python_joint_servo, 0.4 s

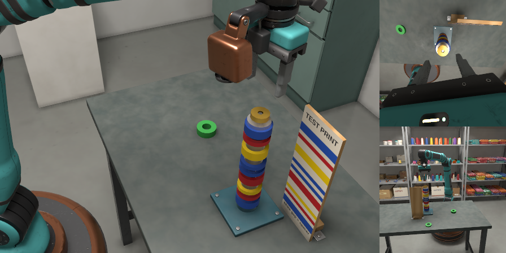R joints 37 5 76 0 98 134, 566 -386 370, 0 0 -100, 15 -99 0, 62. Camera 119 -851 812, 39 64 -66, 85 -52 1
arm.servo_j([0.653, 0.088, 1.331, -0.001, 1.719, 2.335])
arm.gripper.move(0.062)

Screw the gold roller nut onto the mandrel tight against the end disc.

arm.servo_j([0.654, 0.099, 1.274, 0.000, 1.765, 2.333])
